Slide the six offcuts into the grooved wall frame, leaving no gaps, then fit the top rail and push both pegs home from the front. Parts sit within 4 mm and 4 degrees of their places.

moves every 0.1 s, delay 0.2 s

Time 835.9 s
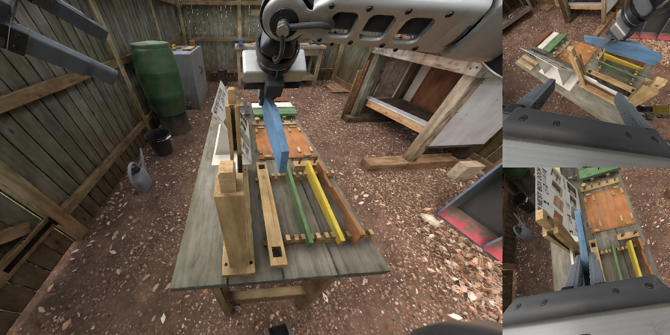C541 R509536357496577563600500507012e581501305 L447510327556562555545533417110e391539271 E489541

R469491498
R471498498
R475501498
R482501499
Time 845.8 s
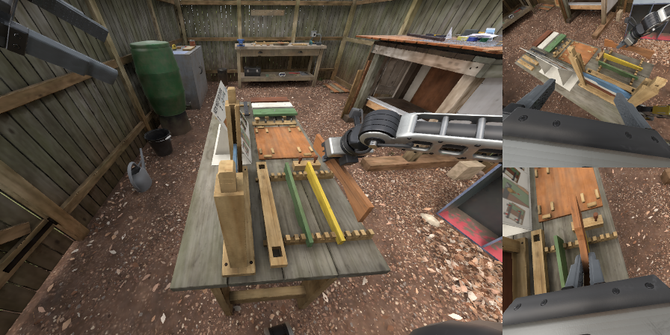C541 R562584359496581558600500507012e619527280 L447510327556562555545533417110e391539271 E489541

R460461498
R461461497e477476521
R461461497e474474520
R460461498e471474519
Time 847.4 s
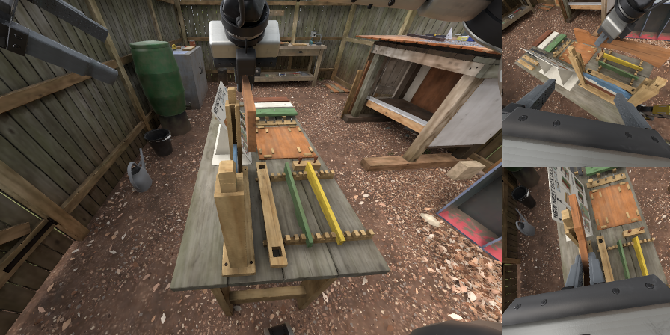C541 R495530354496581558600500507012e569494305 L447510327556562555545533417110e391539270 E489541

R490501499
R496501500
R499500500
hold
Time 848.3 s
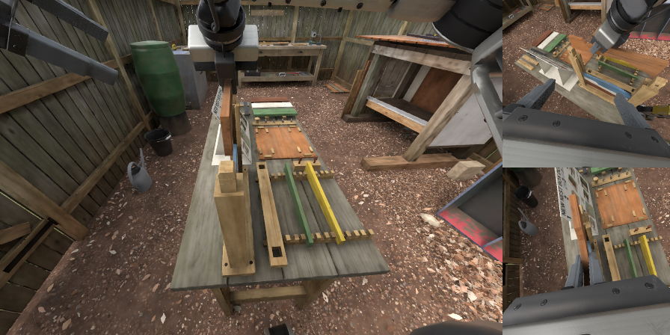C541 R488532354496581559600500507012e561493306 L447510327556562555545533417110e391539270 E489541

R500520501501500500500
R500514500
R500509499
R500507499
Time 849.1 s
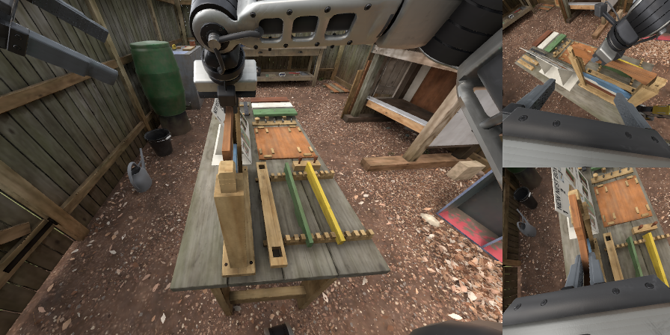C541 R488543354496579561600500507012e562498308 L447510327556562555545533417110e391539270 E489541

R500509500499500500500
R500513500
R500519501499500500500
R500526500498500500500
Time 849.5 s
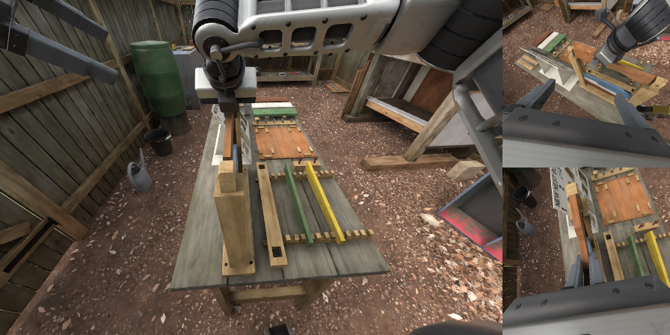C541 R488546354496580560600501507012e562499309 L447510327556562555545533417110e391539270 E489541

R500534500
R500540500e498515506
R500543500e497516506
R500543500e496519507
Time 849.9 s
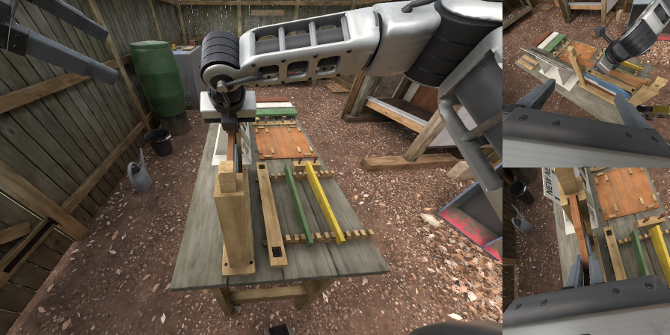C541 R488559354496581559600501506012e561504311 L447510327556562555545533417110e391539270 E489541

R500537500e497517506
R500529499
R500518499
R500510499
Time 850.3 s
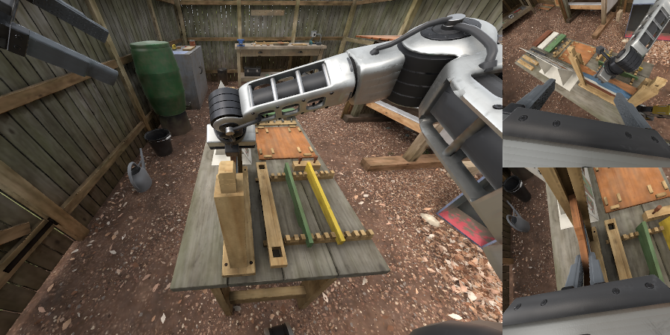C541 R488576354496581559600501507012e560511314 L447510327556562555545533417110e391539270 E489541

R500504500
hold
hold
R500500500500500500519
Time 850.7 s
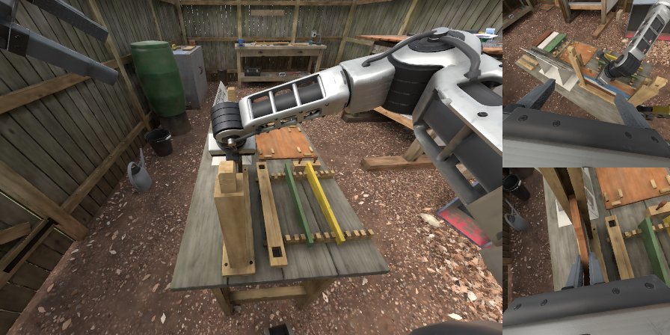C541 R488580354495581559600501507012e559514315 L447510327556562555545533417110e391539270 E489541

hold
hold
hold
R500498500
R500492500
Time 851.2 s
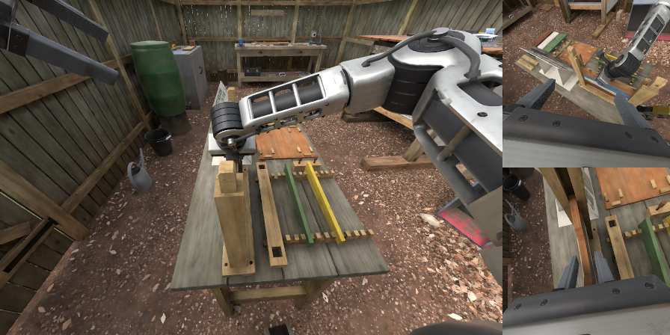C541 R488580354495581559600501507031e559514315 L447510327556562555545533417110e391539270 E489541

R501483500
R503470500
R508462501
R521468502
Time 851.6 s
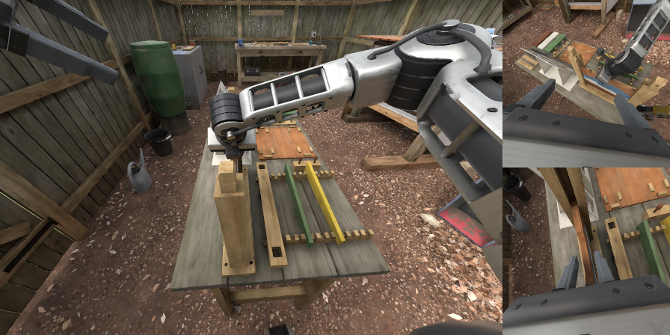C541 R488575354495581559600501507031e560513314 L447510327556562555545533417110e391539270 E489541

R535482502e534491491
R544497502498500500500e540498490
R545508501495500500500e541504489
R542520499491500499500
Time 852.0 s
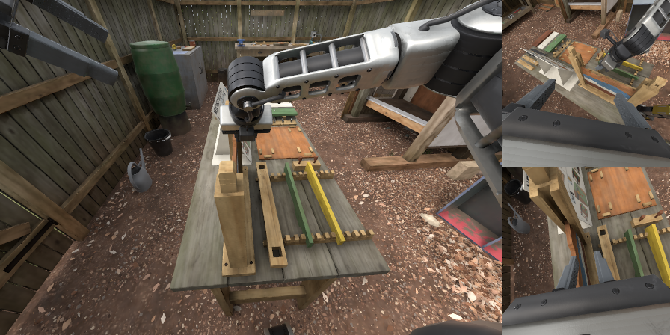C541 R499563355495581559600501507031e570507311 L447510327556562555545533417110e391539270 E489541

R539529496488500499500
R535538493485500499500
R532543491484500498500
R531546491482500498500
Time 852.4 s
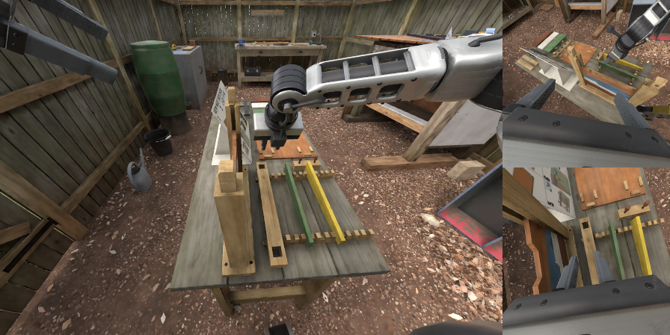C541 R517573354496588547600501507031e585511307 L447510327556562555545533417110e391539271 E489541

R530546491482500498500e511518498
R529544491482500498500e507516499
R527541491483500499500
R523535492486500499500
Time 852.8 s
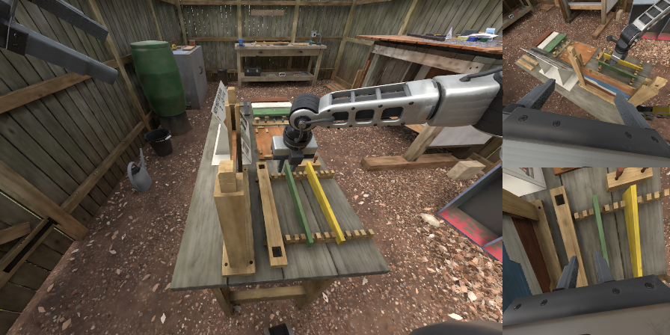C541 R530593350499598522600500507031e592519305 L447510327556562555545533417110e391539270 E489541

R519527494489500499500
R512518496493500499500
R507511497496500500500
R503505498498500500500
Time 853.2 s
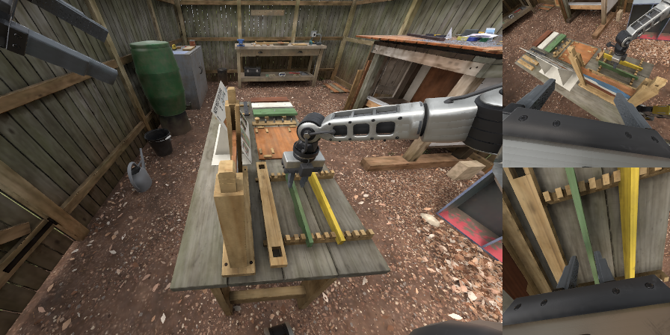C541 R540607346500600501600500507031e594527305 L447510327556562555545533417110e391539270 E489541

hold
hold
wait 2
R500503501
R500506501
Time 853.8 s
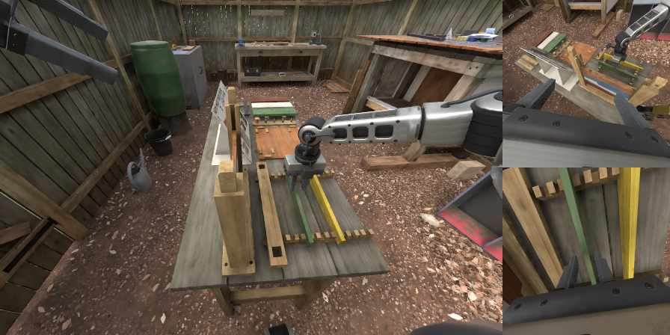C541 R541608346500600500600500507031e594528305 L447510327556562555545533417110e391539270 E489541

R500512500
R499517499
R499519500
R499518501
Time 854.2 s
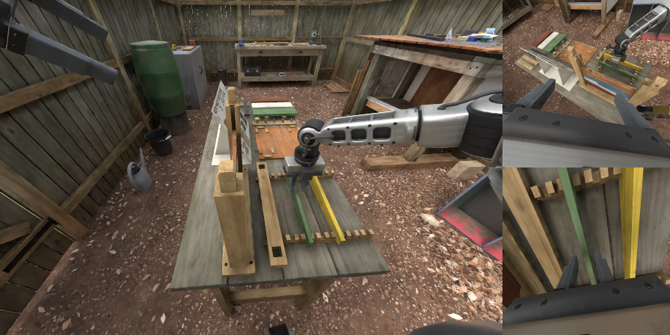C541 R541611346500600500600500507031e594529306 L447510327556562555545533417110e391539271 E489541

R500514500
R500509500500500500470
hold
hold
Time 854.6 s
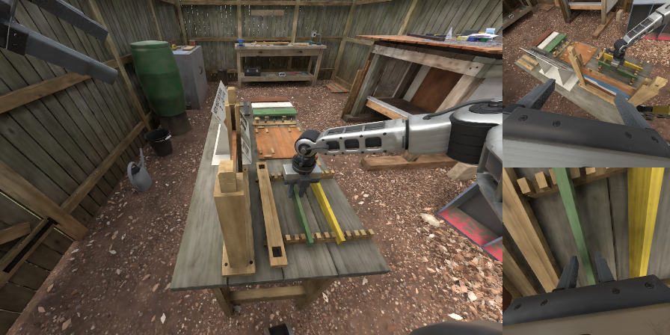C541 R540618346500600500600500507031e592533307 L447510327556562555545533417110e391539270 E489541

hold
R500499500
R500493500
R500484500
R500469500
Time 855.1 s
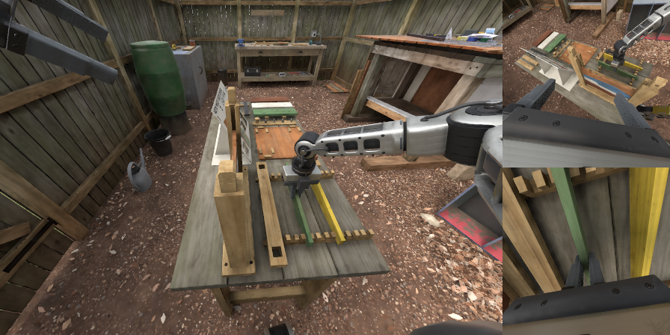C541 R540619346500600499600500507012e592533307 L447510327556562555545533417110e391539270 E489541

R500458500500499500500e507479495
R499451500500497500500e505475495
R499451499499492500500
R499455499499483500500
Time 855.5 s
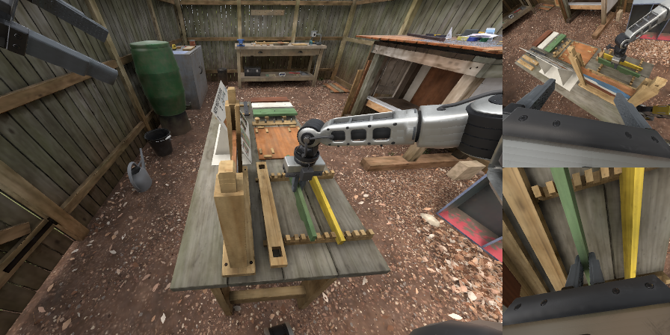C541 R540608346500600500600500507012e594528305 L447510327556562555545533417110e391539270 E489541

R498458498500473500500
R498462498500467500500
R497464497500464500500
R497464497500462500500
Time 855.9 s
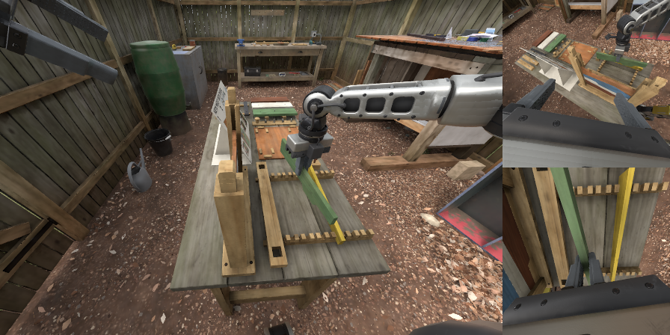C541 R540588346500600500595500531012e596520303 L447510327556562555545533417110e391539270 E489541

R497464497500462500500
R497464498500462500500
R497465498500462500500e496487499
R497465498500462500500e495486499
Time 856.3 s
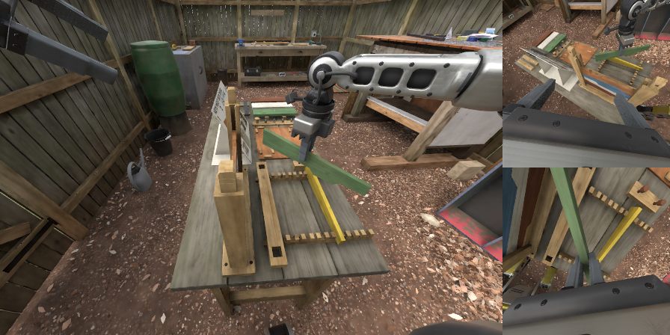C541 R539572344500600500564500576012e597515302 L447510327556562555545533417110e391539271 E489541

R495466497499462500500e494488500
R492470497499462500500e492490502
R489473498500462500500
R486477497500462500500
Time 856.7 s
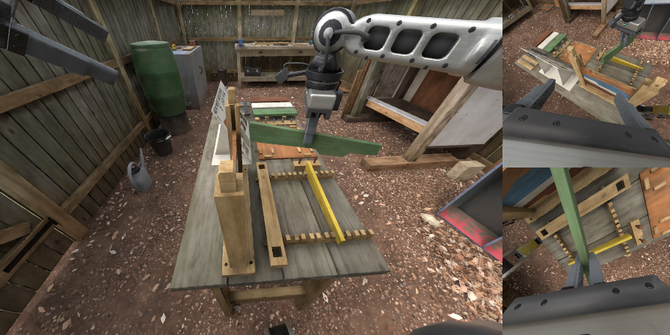C541 R537557343500600500513500599012e595510301 L447510327556562555545533417110e391539270 E489541

R483480497500462500500
R480482497500462500500
R479483497500462500500
R479483496500462500500e482492505
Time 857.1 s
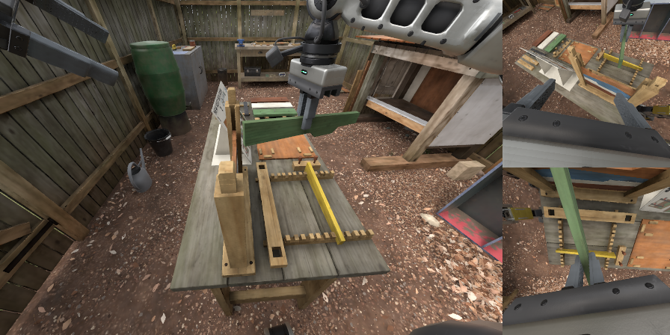C541 R531547342501600500458500591012e590507303 L447510327556562555545533417110e391539270 E489541

R479483496500462501500e483492504
R479483497500462501500e481487502
R479483497500463500500e480485501
R477485497500466500500e478488502
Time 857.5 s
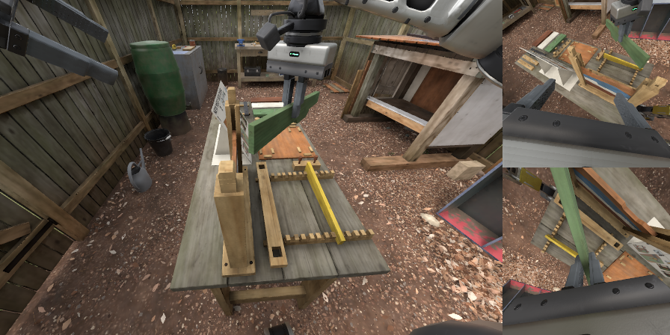C541 R522539341500600500416500554012e582504306 L447510327556562555545533417110e391539270 E489541

R475487497500470500500e477486500
R471492497500479500500e474488501
R468495497500487500500e472493502
R465499497500493500500e470498504
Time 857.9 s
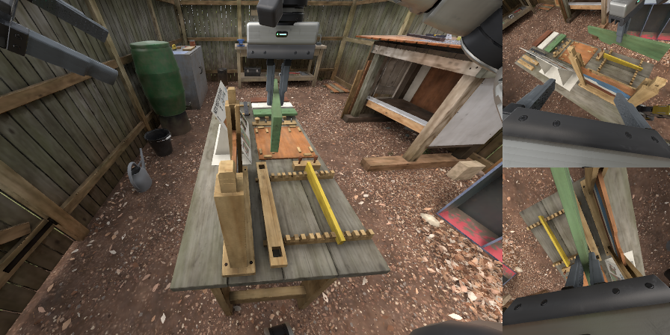C541 R512533339500600500400500506012e573498306 L447510327556562555545533417110e391539270 E489541

R465501498e470499503
R470502498e473498501
R476502498
R484500498
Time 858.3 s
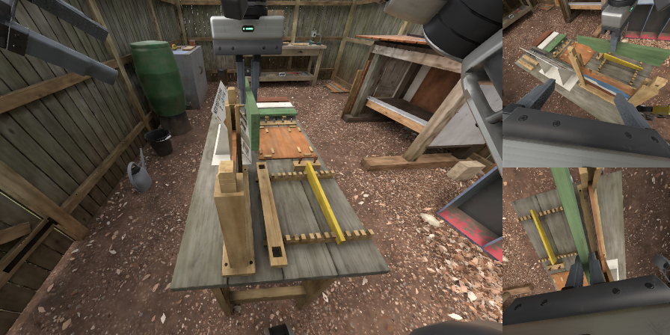C541 R498532338500600500400500493012e560496308 L447510327556562555545533417110e391539270 E489541

R490500499
hold
R498500500
hold
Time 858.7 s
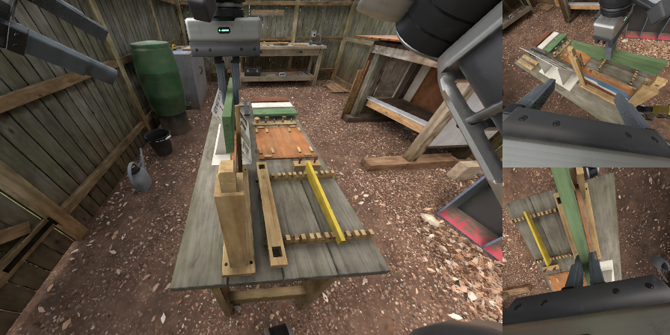C541 R490532338500600500400500493012e553496307 L447510327556562555545533417110e391539271 E489541

hold
R500504500501500501500
R500510500502500501500
R500517501503500501500
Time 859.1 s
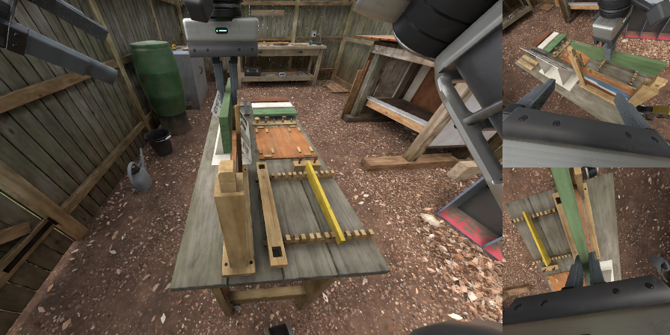C541 R490532338500600500400500493012e552496307 L447510327556562555545533417110e391539271 E489541

R499521501504500502500
R499519500
R500513500
R500509500
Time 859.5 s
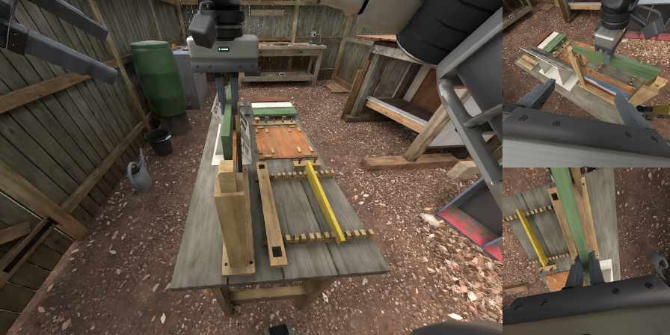C541 R489539338498600505400499493012e556498309 L447510327556562555545533417110e391539270 E489541

R500506499
R500505499
R500504499
R500505499
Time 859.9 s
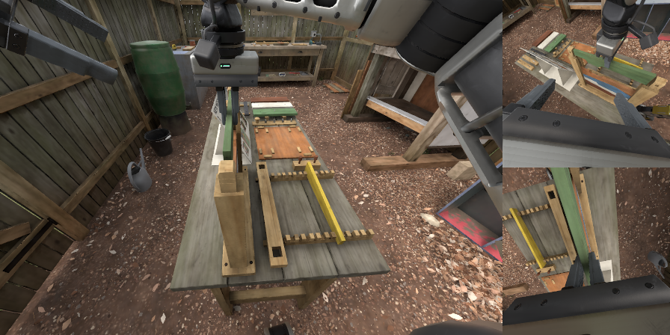C541 R489543338498600505400498493012e557500310 L447510327556562555545533417110e391539270 E489541

R500505499
R500507500
R500509500499500500500
R500514500497500500500
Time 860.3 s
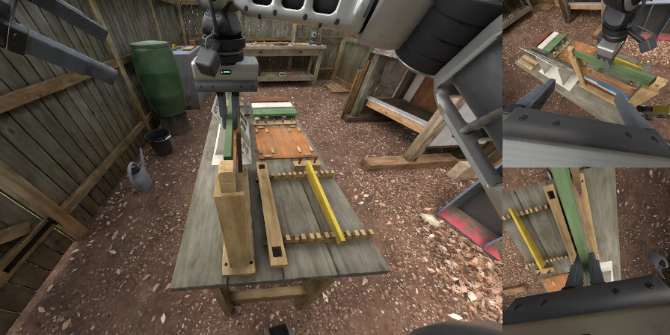C541 R489546337498600505400498493012e558501310 L447510327556562555545533417110e391539270 E489541

R500520500497500500500
R500527501498500500500
R500531501e501512505
R500529500e501510504
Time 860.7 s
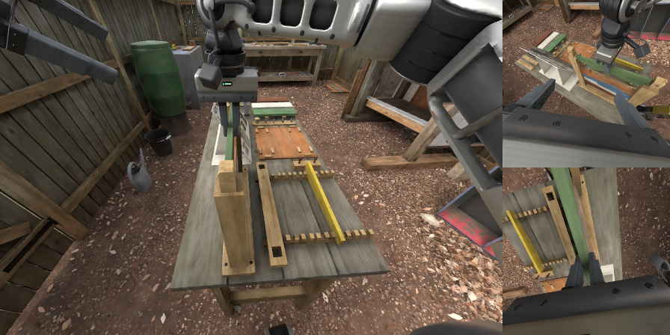C541 R489552337498600502400498493012e558504311 L447510327556562555545533417110e391539270 E489541

R500523500e501508503
R500515500
R500508500
hold
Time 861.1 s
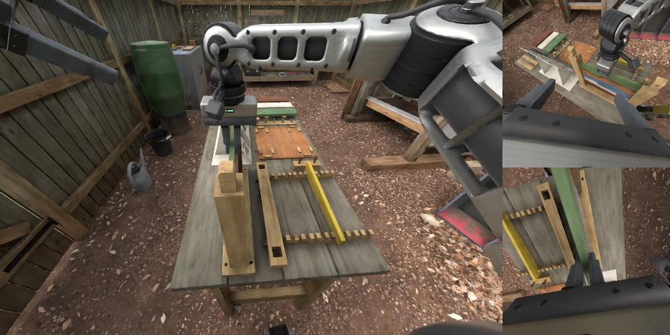C541 R489564338498600502400498493012e558509313 L447510327556562555545533417110e391539270 E489541

hold
hold
R500500500500500500519
hold
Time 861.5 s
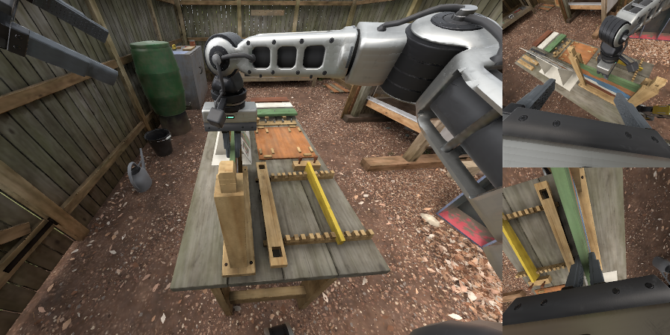C541 R489566338498600502400498493012e559510313 L447510327556562555545533417110e391539270 E489541

hold
hold
R500496500
R500488500
R501476500500501500500
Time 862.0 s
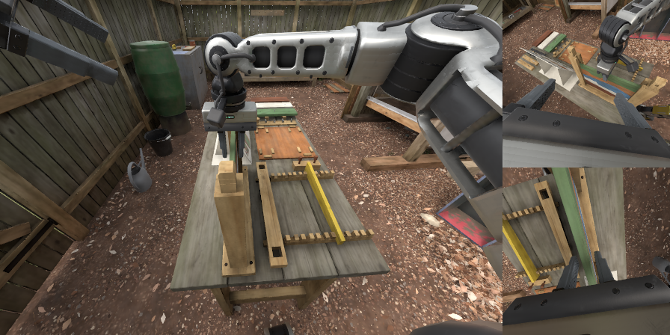C541 R489566338498600502400498493031e559510313 L447510327556562555545533417110e391539270 E489541

R502464500500504500500
R507464501500511499500
R514475501500521499500
R521488502500531500500
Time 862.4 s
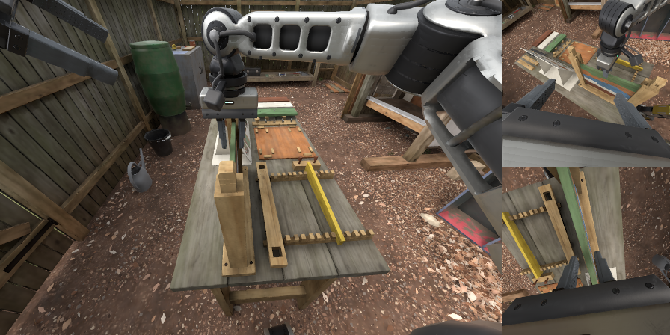C541 R490557338498600502400498496031e559506312 L447510327556562555545533417110e391539270 E489541

R525496502500536500500e522491493
R526498502500538500500
R526499502500539500500
R526499502500539500500
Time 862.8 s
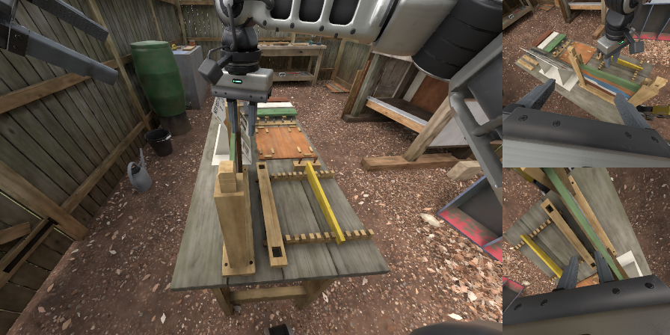C541 R498550338499600502407498536031e564501310 L447510327556562555545533417110e391539270 E489541

R526499502500539500500
R526500502499539500500e519494491
R526501502500539500500
R527507502501538502500
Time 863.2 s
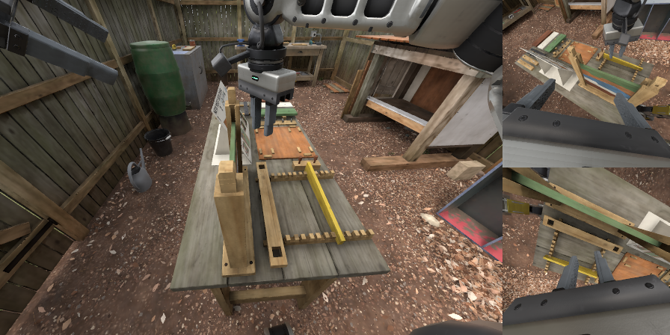C541 R509549339500600503442498581031e574499307 L447510327556562555545533417110e391539270 E489541

R527515502503536505500
R529525503506535508500
R530534503509534511500
R531540503511532513500
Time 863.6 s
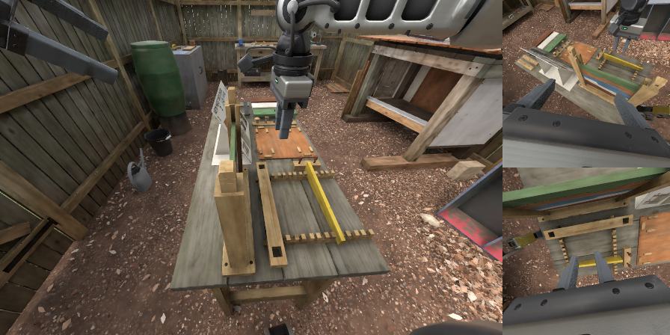C541 R520552340498600505494495600031e585499302 L447510327556562555545533417110e391539270 E489541

R532542503511532514500e544524475
R532543503511532514500
R532542503511531513500
R532542503511531513500e531538474
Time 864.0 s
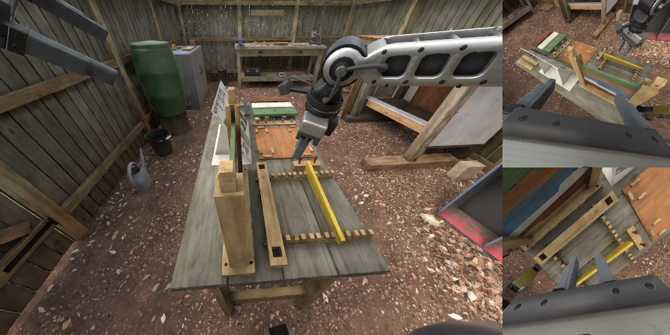C541 R534569341486596523544485589031e604508293 L447510327556562555545533417110e391539270 E489541

R533542503512532514500
R534541503512532514500
R534539503511531513500
R531536503510528511500
